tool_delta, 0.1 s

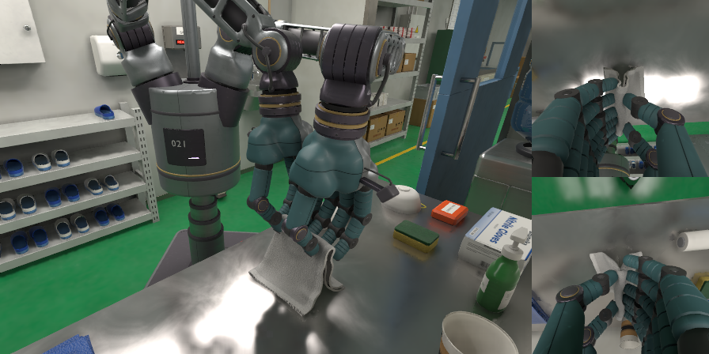R 47 370 582, 7 99 -9, 81 0 58, 13, tips 0 -20 231, 37 18 233, 0 21 235, -37 19 234. L 107 367 496, -5 100 8, -82 1 -58, 11, tips 0 18 229, 37 -17 233, 0 -21 234, -37 -17 233. Camera 493, 0 42 91, 100 -1 0

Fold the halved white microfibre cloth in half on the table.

R495541459500501500487t500505498i500499500m500495498r500498499 L497459459500498500489t500496499i500501500m500504499r500501500
